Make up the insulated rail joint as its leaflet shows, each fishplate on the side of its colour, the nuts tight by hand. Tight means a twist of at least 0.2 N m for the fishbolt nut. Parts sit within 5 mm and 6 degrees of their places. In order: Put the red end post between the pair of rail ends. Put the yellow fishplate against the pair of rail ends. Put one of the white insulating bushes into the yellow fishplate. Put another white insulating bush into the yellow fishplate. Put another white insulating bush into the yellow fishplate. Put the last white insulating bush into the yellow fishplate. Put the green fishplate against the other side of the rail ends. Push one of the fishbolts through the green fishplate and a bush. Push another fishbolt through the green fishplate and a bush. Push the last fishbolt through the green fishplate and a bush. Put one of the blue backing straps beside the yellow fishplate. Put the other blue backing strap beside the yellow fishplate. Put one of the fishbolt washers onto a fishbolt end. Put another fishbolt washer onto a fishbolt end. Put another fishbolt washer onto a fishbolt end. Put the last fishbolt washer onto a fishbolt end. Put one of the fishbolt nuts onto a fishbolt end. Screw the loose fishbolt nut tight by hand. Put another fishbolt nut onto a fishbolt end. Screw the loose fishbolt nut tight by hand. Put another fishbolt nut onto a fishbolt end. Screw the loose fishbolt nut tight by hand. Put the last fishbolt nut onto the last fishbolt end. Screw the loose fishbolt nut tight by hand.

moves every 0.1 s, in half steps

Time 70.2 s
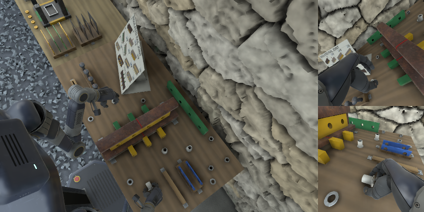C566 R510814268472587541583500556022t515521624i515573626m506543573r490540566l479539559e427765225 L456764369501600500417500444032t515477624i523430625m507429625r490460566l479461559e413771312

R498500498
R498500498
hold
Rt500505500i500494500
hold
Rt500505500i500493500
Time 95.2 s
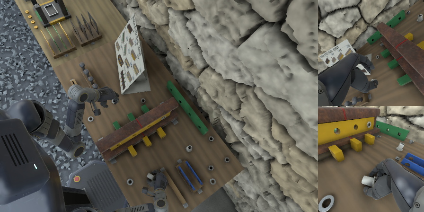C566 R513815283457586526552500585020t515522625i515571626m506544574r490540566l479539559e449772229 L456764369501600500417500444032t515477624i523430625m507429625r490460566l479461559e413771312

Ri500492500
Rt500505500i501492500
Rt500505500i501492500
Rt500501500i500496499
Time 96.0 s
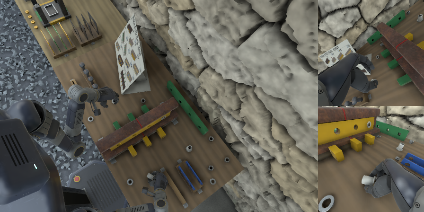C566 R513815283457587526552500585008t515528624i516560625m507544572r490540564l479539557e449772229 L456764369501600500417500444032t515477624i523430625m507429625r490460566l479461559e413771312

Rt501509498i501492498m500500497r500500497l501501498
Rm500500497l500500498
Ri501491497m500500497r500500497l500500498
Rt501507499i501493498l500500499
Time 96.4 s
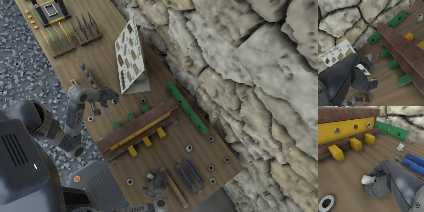C566 R513815283457586526552500585009t515528624i516561626m507544569r490540561l479540555e449772229 L456764369501600500417500444032t515477624i523430625m507429625r490460566l479461559e413771312

Rt500502499i500498499m500500501r500500501
Rt500499500i500501500l500500501
Rt500498500i500502500
Rt500497500i500503500
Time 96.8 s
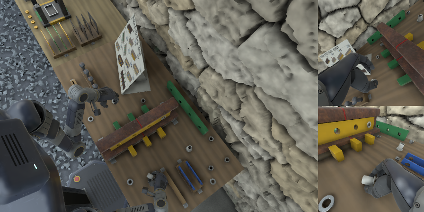C566 R513815283457586526552500585012t515526624i515563626m507544569r491540561l479540555e449772229 L456764369501600500417500444032t515477624i523430625m507429625r490460566l479461559e413771312

Rt500496500i500504500
Rt500493500i499510500m500500502r500500502l500500502
Rt500496500l500500503
Rm500500502r500500502
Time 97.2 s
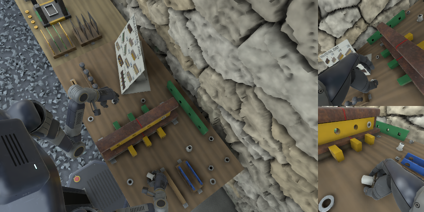C566 R513815283457586526552500585022t515520624i515571626m507544571r491540563l479539557e449772229 L456764369501600500417500444032t515477624i523430625m507429625r490460566l479461559e413771312

Rt500501500m500500502r500500502l500500502
hold
Rm499500502r499500502l500500501
Ri500499500
hold
Rm500500501
hold
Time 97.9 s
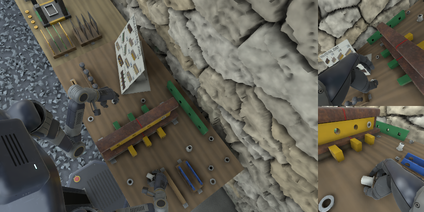C566 R513815283457586526552500585022t515521624i515573626m506544574r490540566l478540559e449772229 L456764369501600500417500444032t515477624i523430625m507429625r490460566l479461559e413771312

R498494496
R496492496
R496494496
hold
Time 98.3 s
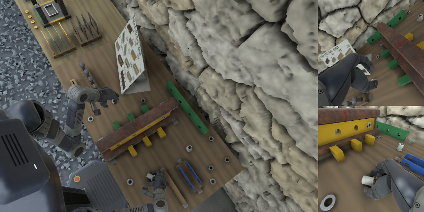C566 R512814282457587526552500585022t515521624i515573626m506544574r490540566l478540559e448772229 L456764369501600500417500444032t515477624i523430625m507429625r490460566l479461559e413771312

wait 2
Rt500505500i500494500
hold
Ri500493500
Rt500504500i500493500
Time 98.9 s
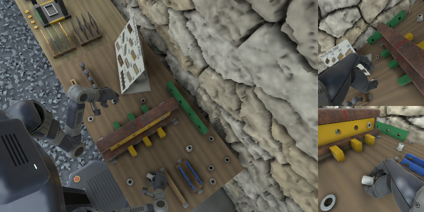C566 R512814282457586526552500585015t515526624i515568626m506544574r490540566l478540559e448772229 L456764369501600500417500444032t515477624i523430625m507429625r490460566l479461559e413771312

Rt500504500i500493500
Rt500501500
Rt501507498i502491497m500500499r500501499
Rt502515496i503484494m500500497r500500497l501500498
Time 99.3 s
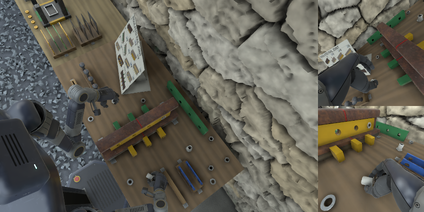C566 R512814282457586526552500585012t515526625i515563626m506544574r490540566l478540559e448772229 L456764369501600500417500444032t515477624i523430625m507429625r490460566l479461559e413771312

Rt502522493i503479492
Rt502522493m500500497r500500497l501501497
Rt502522493i504480492m500500497r500500497
Ri504479492m500500497l501500498
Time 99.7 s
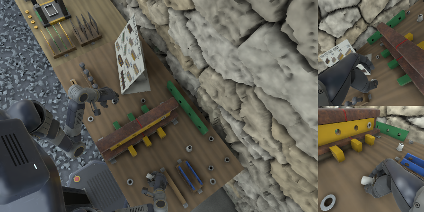C566 R512814282457586526552500585010t515528624i515562625m506544570r490540562l479540556e448772229 L456764369501600500417500444032t515477624i523430625m507429625r490460566l479461559e413771312

Rm500500497r500500497l500500498
hold
Rm500500497r500501497l500500498
R498486500
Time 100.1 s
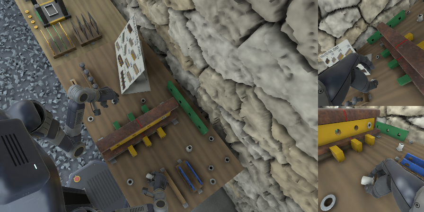C566 R512814282457586526552500585010t515528624i517562626m506544567r490540559l478540554e448772229 L456764369501600500417500444032t515477624i523430625m507429625r490460566l479461559e413771312

R498466504m500500497r500501498l500501498
R498454524500506500500
R500450558500514500500m500501498r500501499l500501498
R498454583500518500500
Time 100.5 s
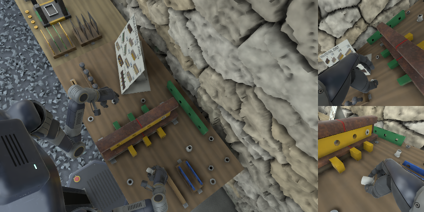C566 R512805289459587528556500583010t515528624i517562626m506544564r490541557l478541552e448772228 L456764369501600500417500444032t515477624i523430625m507429625r490460566l479461559e413771312

R497464595500522500500
R498476599502524500500m500500499r500501499
R498484599502524500500
R498488599502524500500
